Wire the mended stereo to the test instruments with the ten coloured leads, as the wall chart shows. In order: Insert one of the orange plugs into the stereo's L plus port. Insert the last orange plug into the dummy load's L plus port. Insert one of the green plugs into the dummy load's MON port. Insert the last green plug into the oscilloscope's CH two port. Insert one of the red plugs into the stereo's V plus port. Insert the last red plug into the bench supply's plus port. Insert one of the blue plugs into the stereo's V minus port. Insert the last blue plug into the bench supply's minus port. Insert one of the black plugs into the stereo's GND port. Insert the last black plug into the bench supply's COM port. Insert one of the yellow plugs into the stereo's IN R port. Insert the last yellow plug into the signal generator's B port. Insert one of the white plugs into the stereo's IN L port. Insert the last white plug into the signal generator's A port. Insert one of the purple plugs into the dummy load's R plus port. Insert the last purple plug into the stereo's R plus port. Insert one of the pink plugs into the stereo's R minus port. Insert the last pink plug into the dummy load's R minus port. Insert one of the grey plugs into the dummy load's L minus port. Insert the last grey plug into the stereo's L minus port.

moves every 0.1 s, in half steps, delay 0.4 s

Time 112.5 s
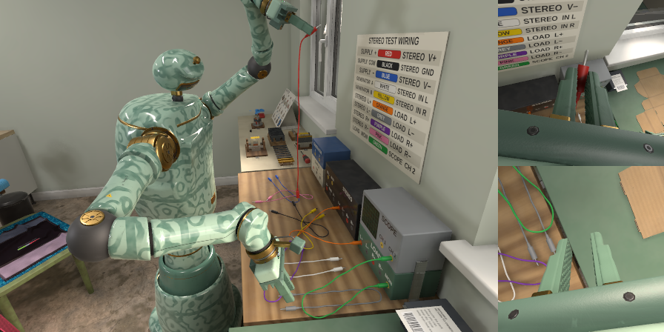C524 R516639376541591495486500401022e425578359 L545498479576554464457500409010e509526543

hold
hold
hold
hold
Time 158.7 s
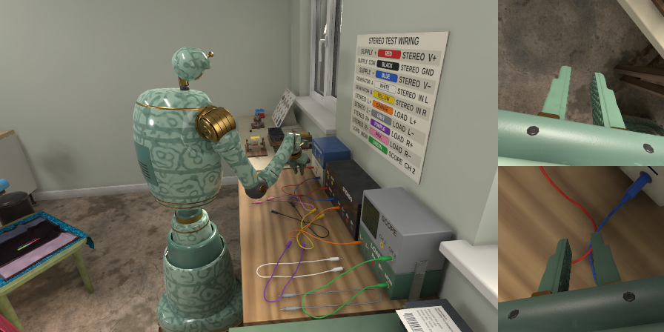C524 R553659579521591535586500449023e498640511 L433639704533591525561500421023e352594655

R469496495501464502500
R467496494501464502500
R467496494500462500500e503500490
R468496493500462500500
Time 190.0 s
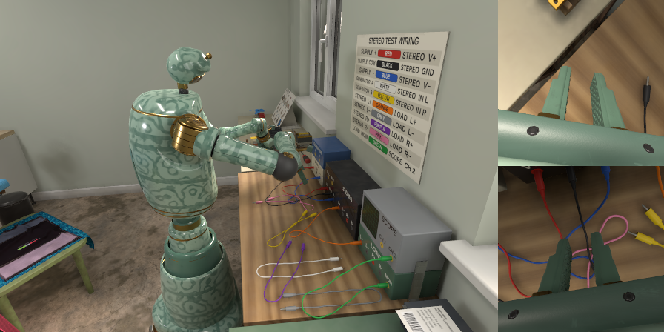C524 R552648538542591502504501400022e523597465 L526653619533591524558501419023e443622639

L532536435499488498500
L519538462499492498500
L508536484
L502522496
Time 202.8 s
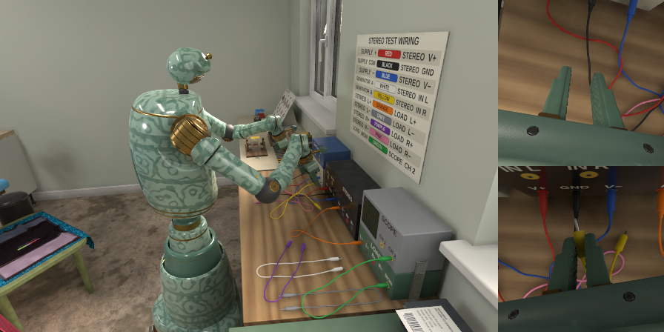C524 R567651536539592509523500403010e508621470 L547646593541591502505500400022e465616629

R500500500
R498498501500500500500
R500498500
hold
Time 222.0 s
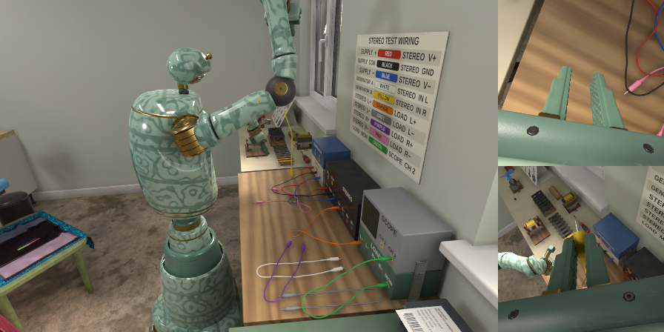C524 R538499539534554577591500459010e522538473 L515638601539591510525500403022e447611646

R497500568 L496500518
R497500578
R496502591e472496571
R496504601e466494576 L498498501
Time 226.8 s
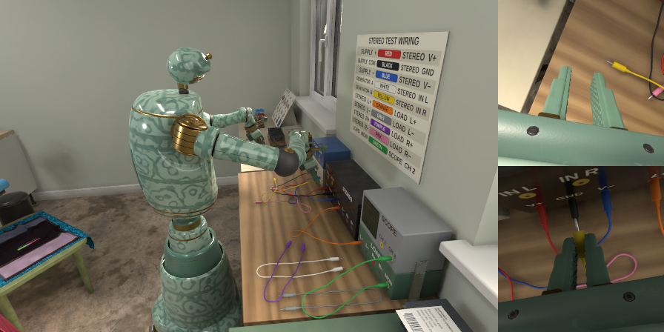C524 R568650537540591502506500400010e524594466 L512638614539591510525500403022e436606653

hold
R513500493501500502500
R526502489501502504500
R527500490
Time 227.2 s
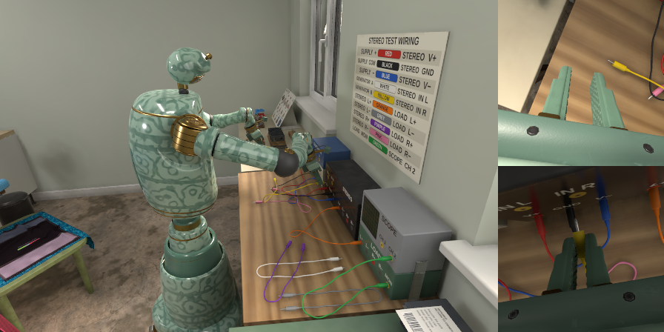C524 R570651536541591502505500400010e524594467 L512638614539591510525500403022e436606653

R520498498500500500500
R518498502
R523498501
R530498501
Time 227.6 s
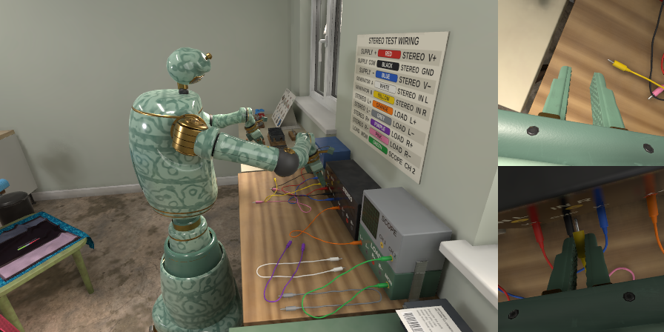C524 R574652534538592502504500400010e524594467 L512638614539591510525500403022e436606653

R533500501
R524500500
hold
hold
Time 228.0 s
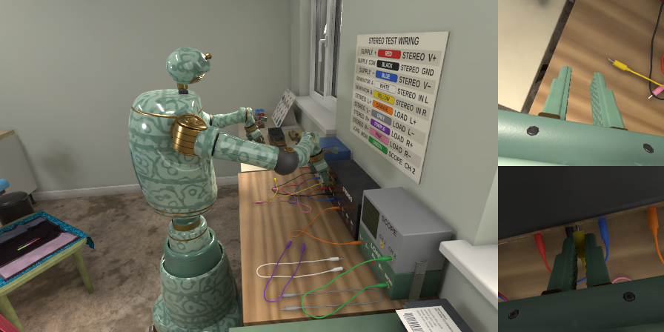C524 R579651535538592502504500400010e524594470 L512638614539591510525500403022e436606653

R507500500
R496500498
R494500499
hold
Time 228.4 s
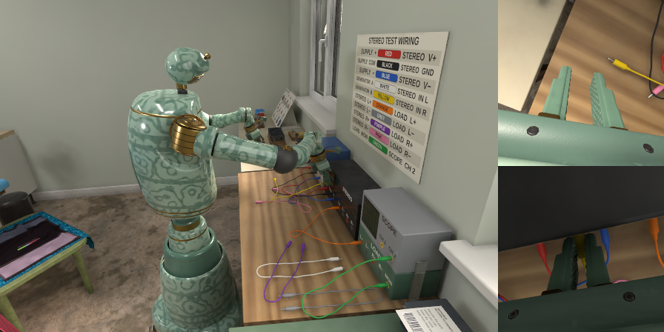C524 R579651535537593501505500400010e524594471 L511638614540591510525500403022e436606653

hold
hold
R494500499500500500512 L488498511500494500500
L476498522500486500500
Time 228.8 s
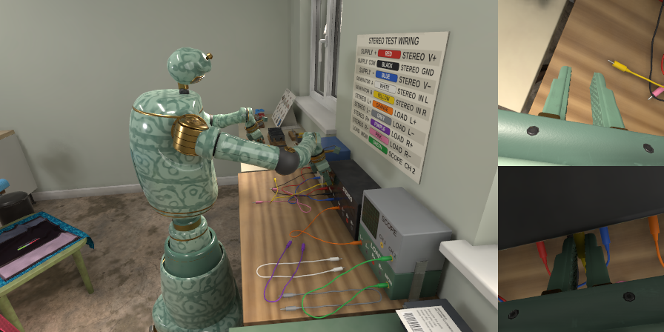C524 R579651535539592502504500400010e524594469 L512638614539591510525500403022e436606653

R497498500 L461498535500476500500
R497496500 L451498545500468500500
R488484497 L444498550502464499500
R474470491 L443498551502464499500
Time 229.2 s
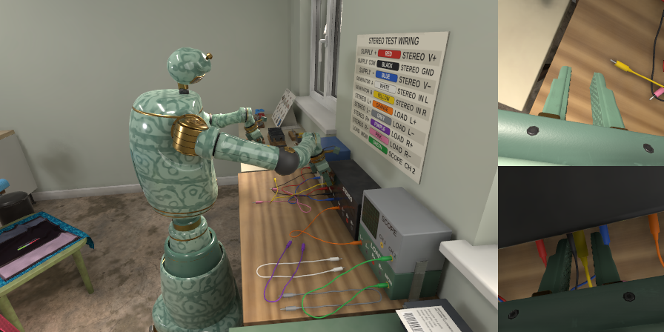C524 R579652535539592502504500400022e524594469 L511638616539591511528500404022e435606653

R455464478500496500500 L441498552500464500500
R440466464500492500500 L441498552500464500500
R428474448500490500500 L443498551500464500500
R422482435500488500500e486488412 L443498551500464500500
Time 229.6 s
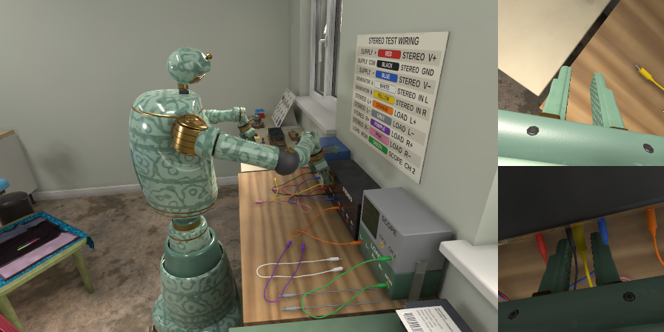C524 R577649534539592502504500400022e524594468 L500638625536591520550500413022e426599658

R418488431500486500500e479486409 L441498552500464500500
R417486432500486500500 L441498552500464500500
R417488432498486501500 L441498552503466500500
R422488435498488501500 L441498552501466502500
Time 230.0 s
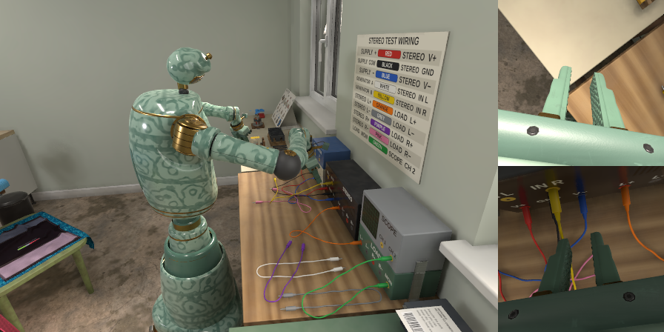C524 R564643525540592505510501401022e524591455 L488638637529591529571500430022e414585662

R439490450498490501500 L441498552500464500500
R458494466500494500500 L440498550500464500500
R478498484 L442498549500464500500
L443498548500464500500
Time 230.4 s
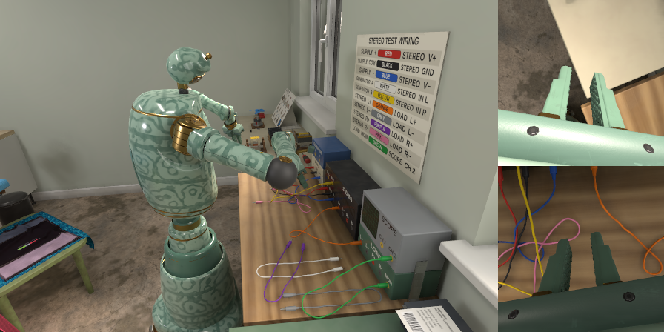C524 R544640509540591509522500402022e516588432 L474638649519591536589500454022e405561663

L450498543500464500500
L460498534501464502500
L474498519501466502500
L486500508500468500500
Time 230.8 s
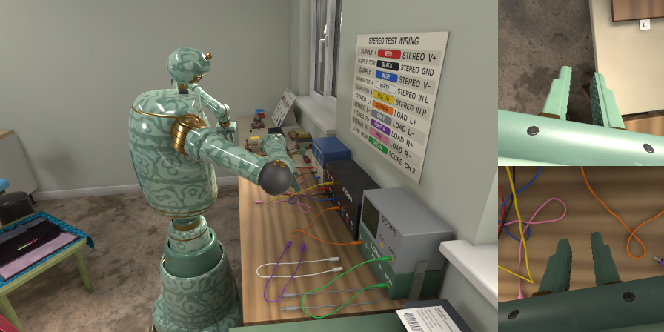C524 R539639505540591510524500403022e513587426 L462638660509591540598500480022e401546659

L495500503502474499500
L497500500500482500500
L497500500500492500500
hold
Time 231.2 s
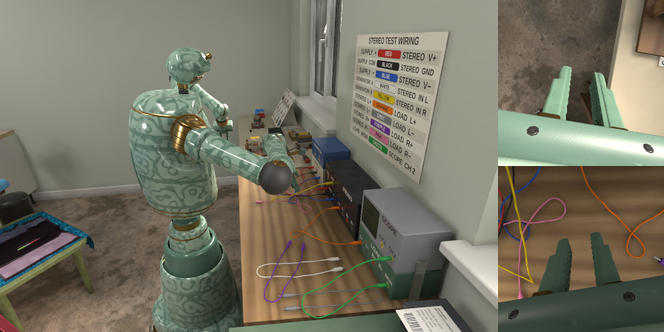C524 R539639505540591510524500403022e513587427 L456638665499591541600500503022e401544658

L500498500
hold
B500500499
B500496493
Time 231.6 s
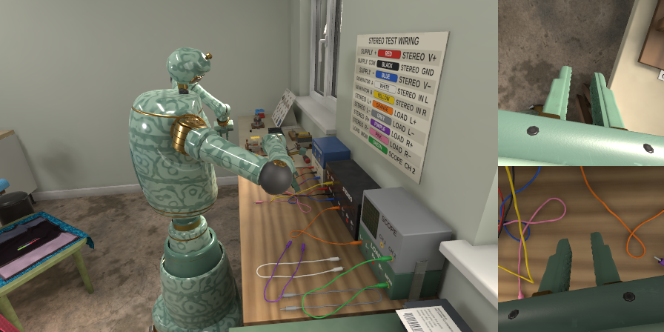C524 R539639505540591510524500403022e513587427 L455638665495591540599500514022e402545659

B501489481
R499500496 B502481467
B503473455
B503467444
B502462436
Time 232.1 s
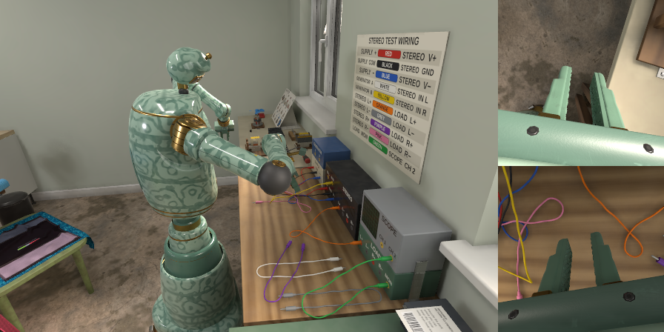C524 R539639503540591509523500403022e512587425 L457639664495591540599500512022e403545658

R499498498500498500500 B502459429
B502456425
B502456424
B502457427
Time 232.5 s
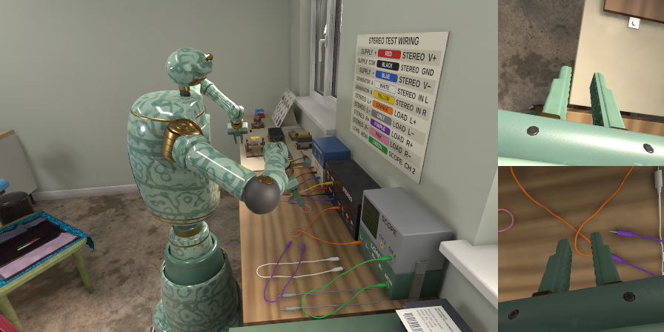C524 R538639473541591504508500400022e503587404 L482638645501591541600500498022e424545649

B503459431
B503463438
B502469446
B502476458
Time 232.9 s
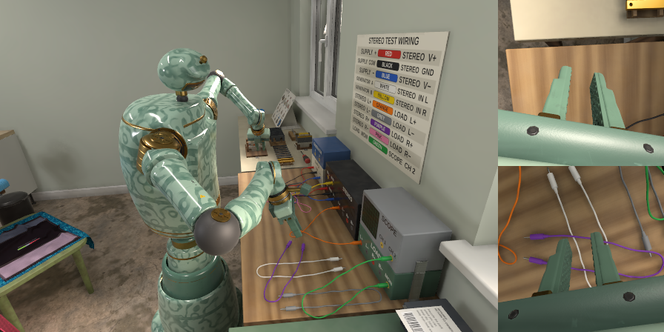C524 R529639429541591495487500401022e479587370 L512638609510591540597500475022e456545627

R498498504 B502483470
B501491484
hold
hold
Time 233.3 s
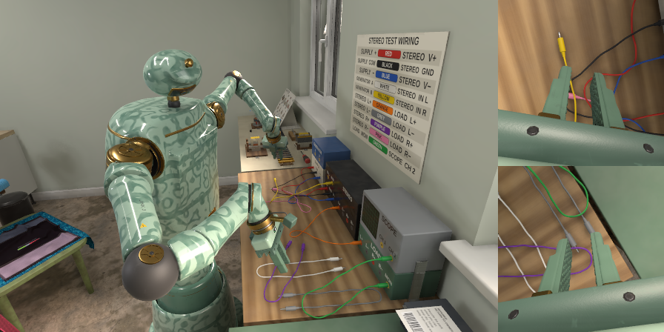C524 R515639396539591488470500405022e453587346 L529638576517591537591500459022e479545602

hold
hold
hold
L495512513500494500500
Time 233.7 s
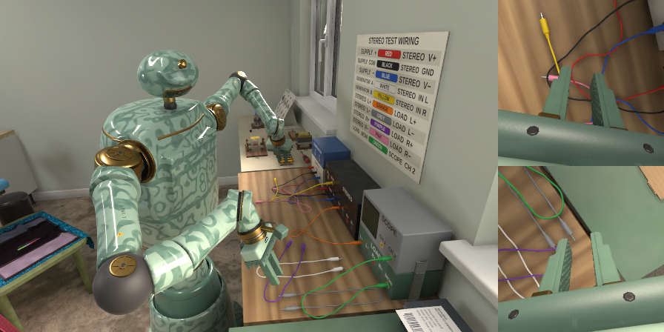C524 R510639389539591486466500406022e444587340 L533638569518591536589500455022e485545594

L492526530500486500500
L488540545500476500500
L484552556500468500500
L479560564500466500500
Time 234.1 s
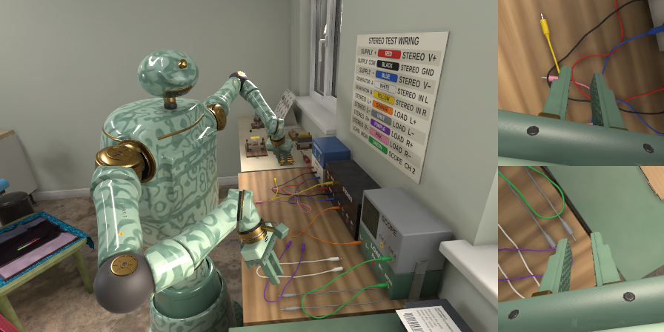C524 R510639389538591486466500406022e445587340 L533638569518591536589500455022e485545594

L481560566502466499500
L482562557502466499500
L485562548500470500500
L489554530500478500500
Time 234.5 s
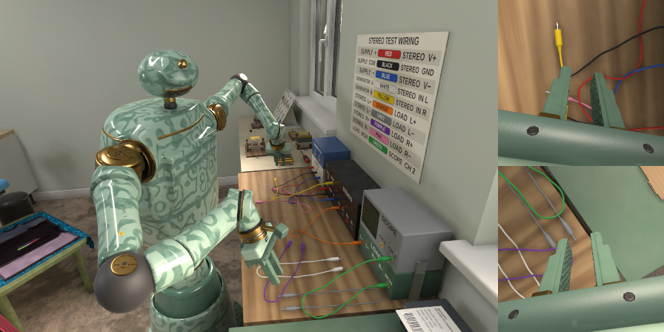C524 R510639390538591486466500406022e445587340 L530648580510591539596500474022e486548595

L494542512500486500500
L497522502500492500500
hold
hold
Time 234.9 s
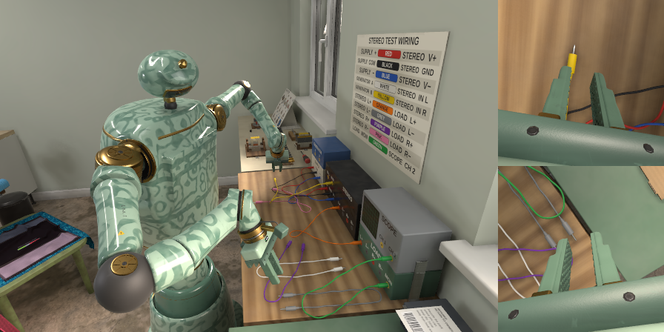C524 R510639390538591486466500406022e445587340 L527662591501591541600500497022e488555596

hold
hold
L495512503497502500500
L491524509494502499500
L490528510492504499500
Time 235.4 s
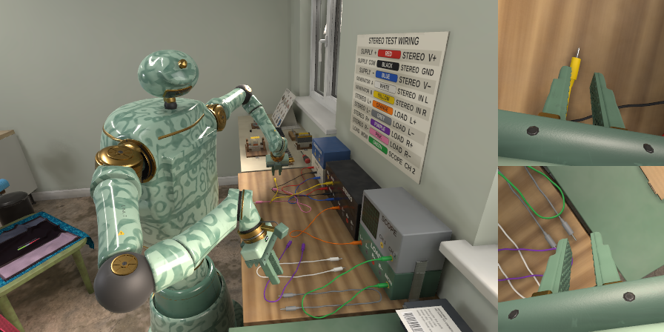C524 R510639390538591486466500406022e445587340 L526666592499591541600501502022e489560596

L490528507492504499500
L493530505494502499500
L498528501
L500516500
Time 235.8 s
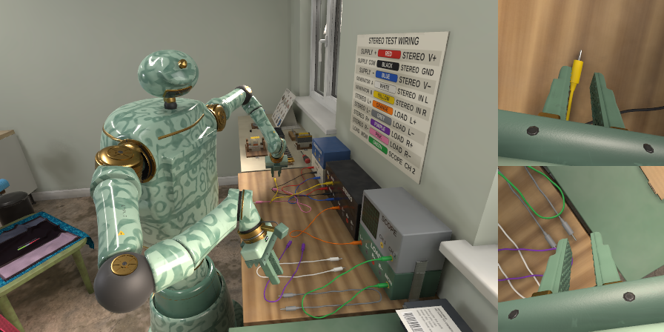C524 R510639390538591486466500406022e445587340 L525670593499592538600500501022e489561596

hold
L497500500
L499500498500500500477
L500500500
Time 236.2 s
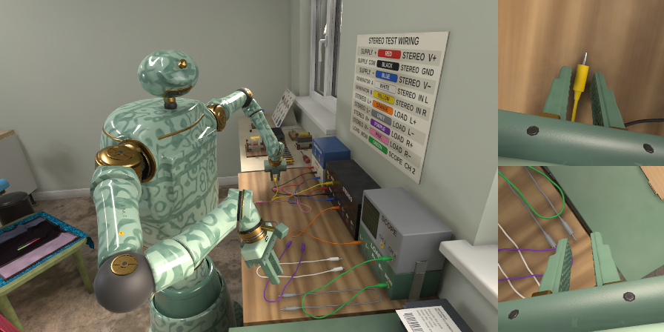C524 R510639390538591486466500406022e445587340 L525676594500594535600500500022e489564596

hold
hold
hold
hold
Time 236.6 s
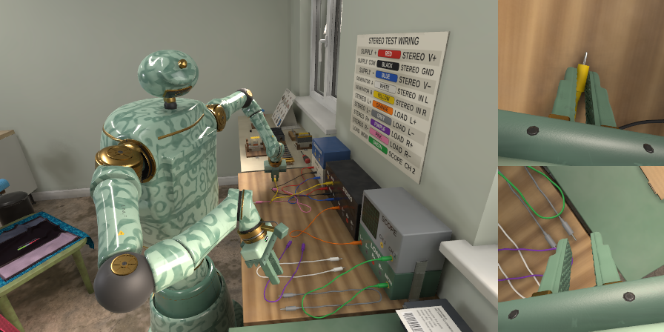C524 R510639390538591486466500406022e445587340 L524676594500594535600500500010e489565596

L500478497500506500500
L501452494500516500500
L507430493500526500500
L513422491501532502500
L525438487501536502500
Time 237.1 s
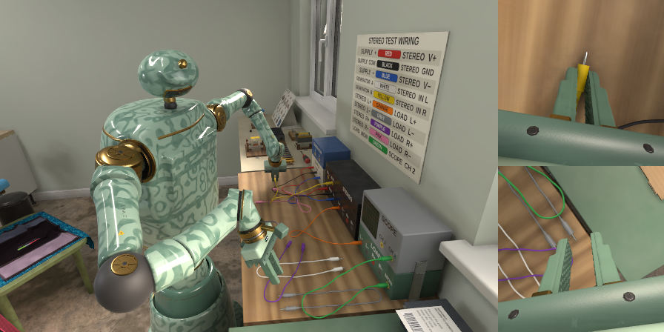C524 R510639390538591486466500406022e445587340 L525676594500594535600500500010e489565596

L535460487501536502500
L543474489500536500500
L546478489502538499500
L545478487502538499500
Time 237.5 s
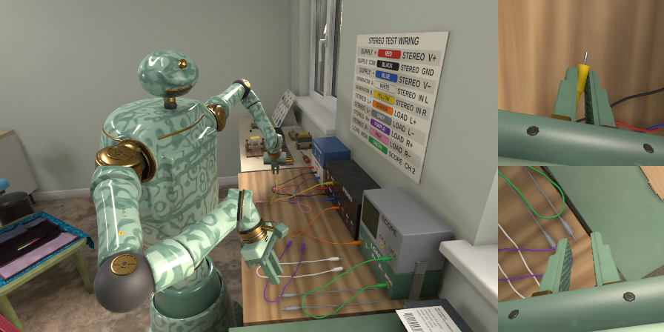C524 R510639390539591486466500406022e445587340 L526663593507593535598500482010e487552595

L545480487502538499500
L545480487502538499500
L544480486502536499500
L544478486502536499500e497504502
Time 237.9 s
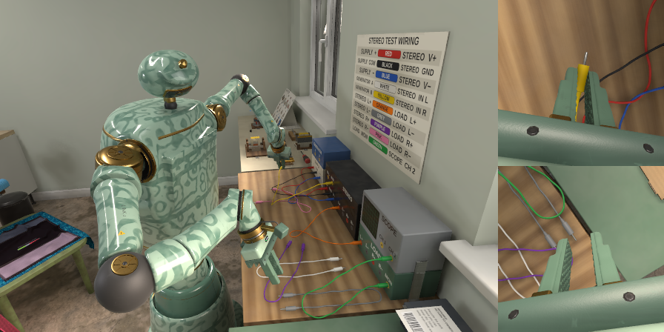C524 R510639390538591486466500406022e445587340 L535656590516593533590500455010e487548594

L547478486502538499500
L544480486500538500500
L544480486500536500500
L544478486500538497500
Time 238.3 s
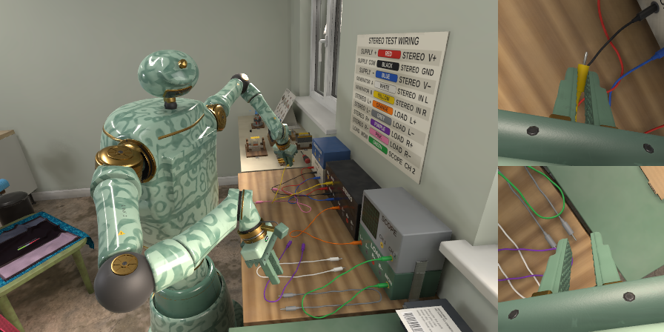C524 R510639390538591486466500406022e445587340 L544651587526592528574500432010e487547594

L544480486500538497500
L540482486500538500500
L538488488500538500500
L536496492499536498500
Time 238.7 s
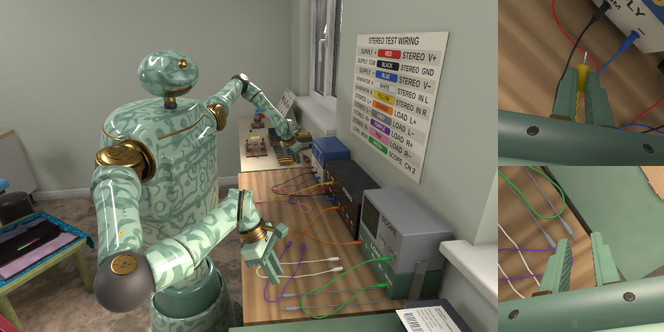C524 R510639390538591486466500406022e445587340 L556646583534592519549500413010e487548594

L531502495499534498500
L520504498500528500500
L513502498500520500500
L507500500502510499500
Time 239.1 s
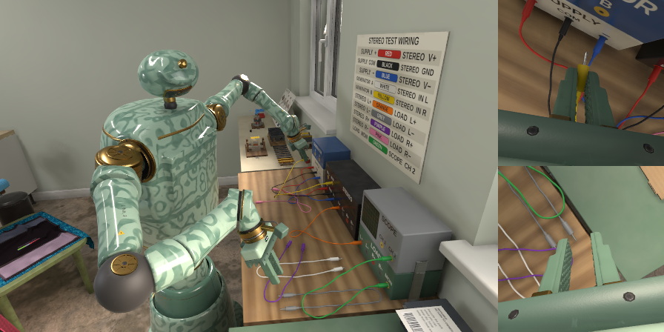C524 R510639390538591486466500406022e445587340 L563643581539592510526500403010e487549595

hold
L500500500500500500500
hold
L497498500
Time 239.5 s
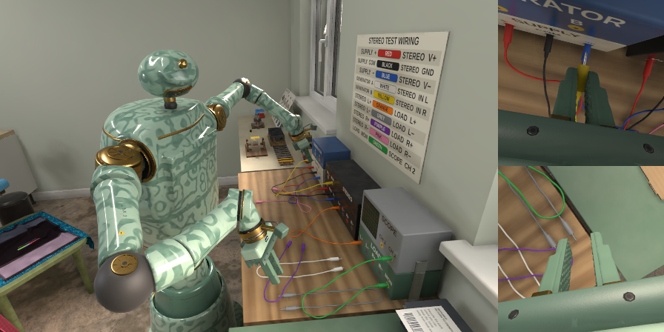C524 R510639390538591486466500406022e445587340 L569644580541591502505499400010e488553595

L497498500
hold
L498500501
L493502505
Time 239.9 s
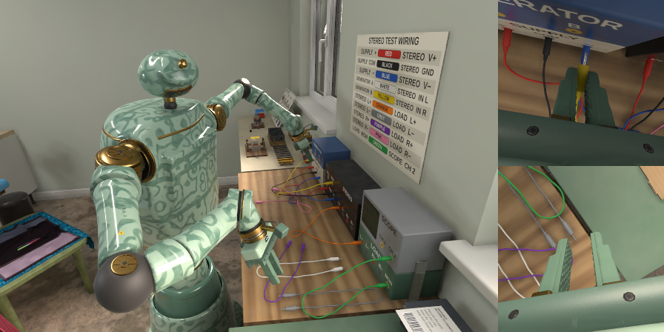C524 R510639390538591486466500406022e445587340 L569644580541591502504500400010e488553595

L492504506500498500500
hold
L496500501
hold
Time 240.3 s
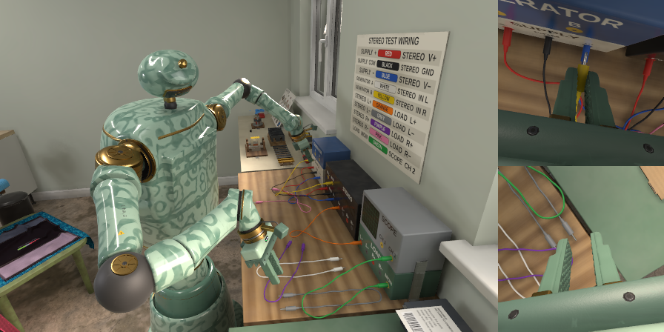C524 R510639390538591486466500406022e445587340 L569644580541591502504500400010e488553595

hold
L507502507
L513504515
L514506517
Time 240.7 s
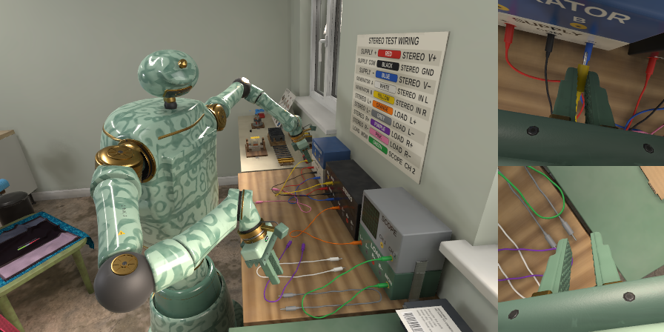C524 R510639390538591486466500406022e445587340 L568645581541591502505500400010e488552595

L516504516500500497500
L517500510
L517500503
L520500500
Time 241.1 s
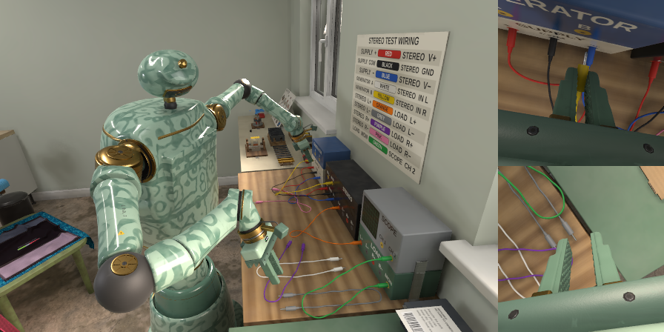C524 R510639390538591486466500406022e445587340 L570645583541591502505500400010e488554595

L523498501
L527498503
L531498502
L526498501
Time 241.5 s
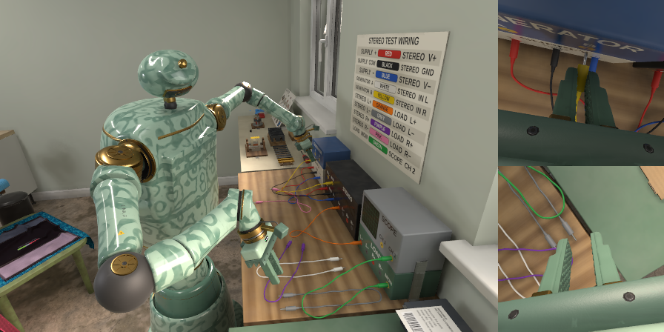C524 R510639390538591486466500406022e445587340 L573646584542591502505500400010e489557595

hold
hold
hold
L506498501
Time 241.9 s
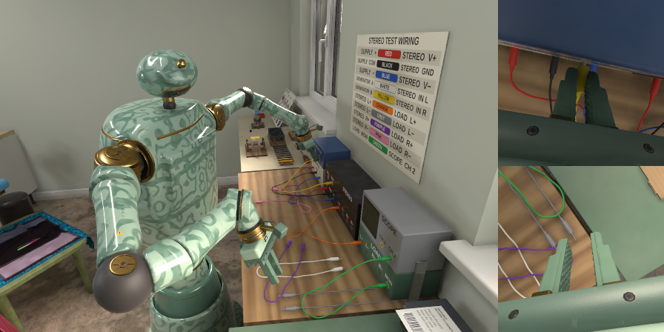C524 R510639390539591486466500406022e445587340 L576646585540592502505500400010e491564596

L497498500
L497498500
hold
L499498498500500500500
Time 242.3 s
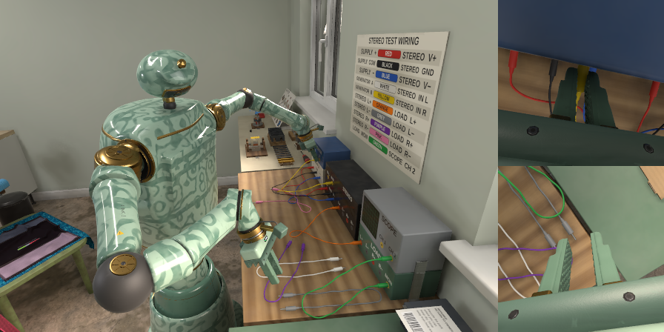C524 R510639390539591486466500406022e445587340 L577646585540591502505500400010e491565595

hold
hold
hold
L497498500e498504501
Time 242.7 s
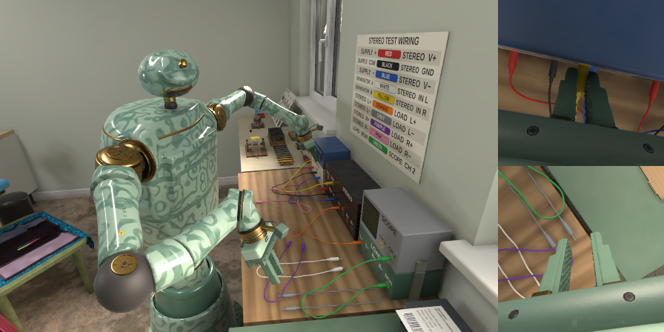C524 R510639390538591486466500406022e445587340 L577646585542591502505500400010e491562595

Le491510504
hold
L496498501e495512503
Le492514506
hold
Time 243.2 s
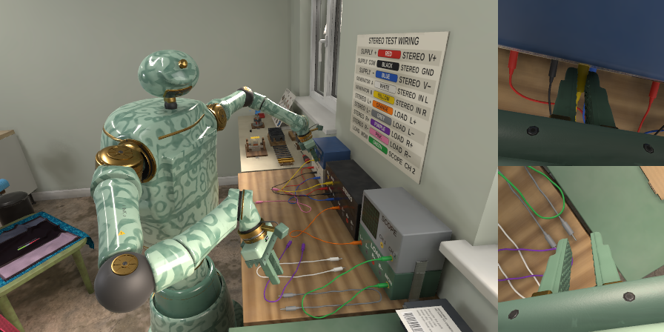C524 R511639390538591486466500406022e445587340 L577646585542591502505500400010e491563596

hold
Re501500502 Le494508502
hold
L496500501
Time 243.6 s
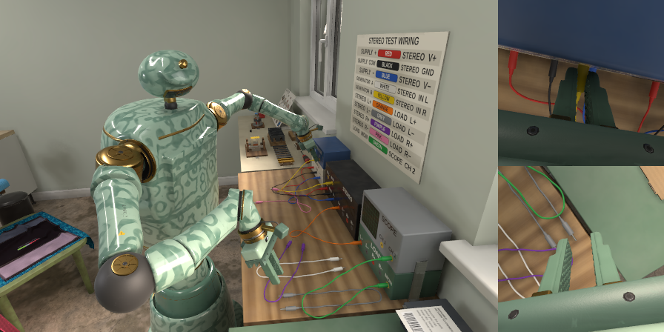C524 R511639390538591486466500406022e445587340 L577646585542591502505500400010e489566596

Re500500500 Le494508502
L494500502
hold
Re501500502 Le496510501
